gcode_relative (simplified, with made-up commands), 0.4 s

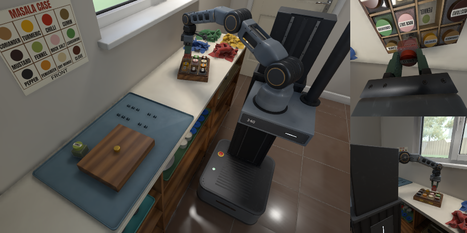R -195 -562 128, 0 0 -100, 95 32 0, 35. Base. Camera 927 -50 703, -64 -34 -69, -48 87 2

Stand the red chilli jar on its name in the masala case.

G91 G1 X5.3 Y-0.8 Z-29.3 A0.4 B0.3 C0.0 S26.4
M100 (base) 0.2 0.0 0.0
